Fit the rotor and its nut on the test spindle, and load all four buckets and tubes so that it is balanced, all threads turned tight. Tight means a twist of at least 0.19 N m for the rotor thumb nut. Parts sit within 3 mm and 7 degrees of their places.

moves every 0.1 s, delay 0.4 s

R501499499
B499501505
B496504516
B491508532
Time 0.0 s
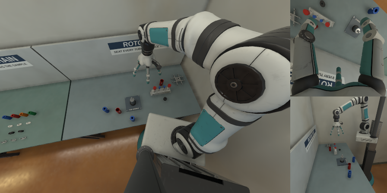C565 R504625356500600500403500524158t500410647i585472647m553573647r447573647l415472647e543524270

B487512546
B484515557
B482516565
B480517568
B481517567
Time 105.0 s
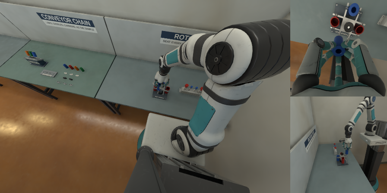C565 R533664353499600500554501416032t500475646i524493646m514519645r486519646l478493645e546528283

R501498498
hold
hold
Ri485502493l513502494
R501499500
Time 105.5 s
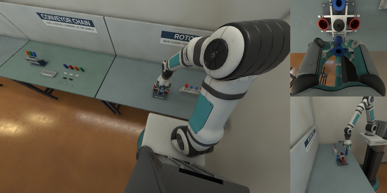C565 R537672351500600500535500406032t500475646i524493646m514519645r486519646l478493645e547530287

hold
R501499499
hold
hold
hold
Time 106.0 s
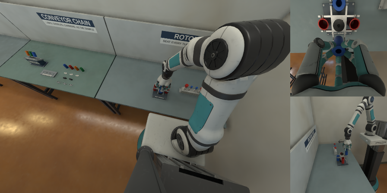C565 R537672352500600500535500406032t500475646i524492646m514519645r486519646l478493645e547530287

hold
hold
hold
hold
hold
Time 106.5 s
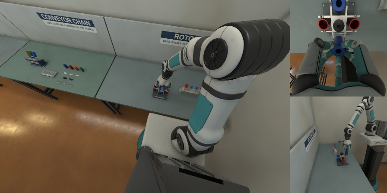C565 R537672352500600500535500406032t500475646i524492646m514519645r486519646l478493645e547530287

hold
hold
hold
hold
hold
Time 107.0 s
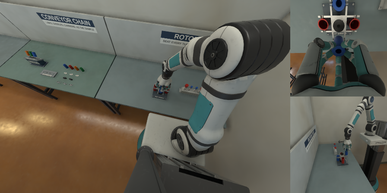C565 R537672352500600500535500406032t500475646i524492646m514519645r486519646l478493645e547530287

Ri485503492m494490494r507492495
hold
hold
hold
hold
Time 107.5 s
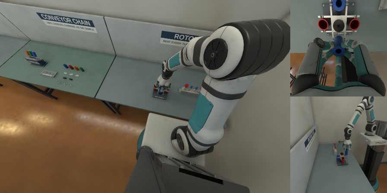C565 R537672352500600500535500406032t500475646i524492646m514519645r486519646l478493645e547530287

hold
hold
hold
hold
hold
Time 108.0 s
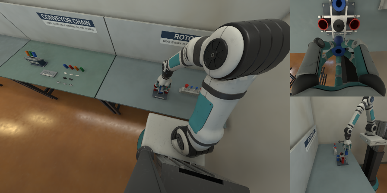C565 R537672352500600500535500406032t500475646i524492646m514519645r486519646l478493645e547530287

hold
hold
hold
hold
R501509498t500510495m494490495r506492496l513502494
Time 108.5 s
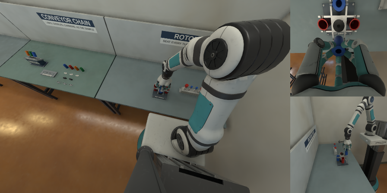C565 R537672352500600500535500406032t500475646i524492646m514519645r486519646l478493645e547530287

R501519498
R501525499500499500500
R501527500
R501524499
R501518498
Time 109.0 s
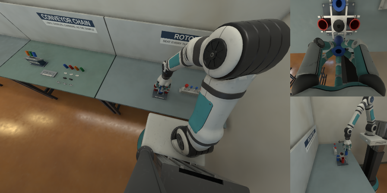C565 R537674352500600500535500406032t500475646i524492646m514519645r486519646l478493645e547531289

R501513498
R501510499
R501508499
R500507499
R500503499
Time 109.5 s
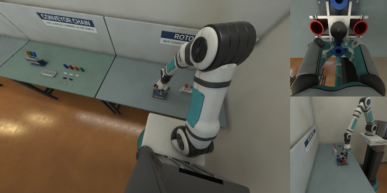C565 R537688351500600500536500407032t500475645i523492646m514519645r486519646l478493645e545538300

hold
hold
hold
hold
hold
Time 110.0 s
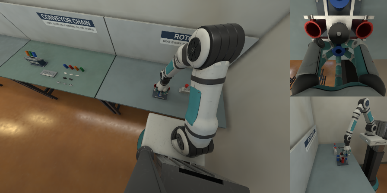C565 R537692352500600500536500407032t500475645i524492646m514519645r486519646l478493645e545540303

hold
hold
hold
R501500499
hold
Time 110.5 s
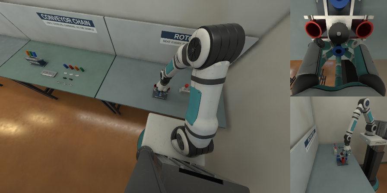C565 R537692352500600500536500407032t500475645i524492646m514519645r486519646l478493645e545540303

hold
hold
hold
hold
hold
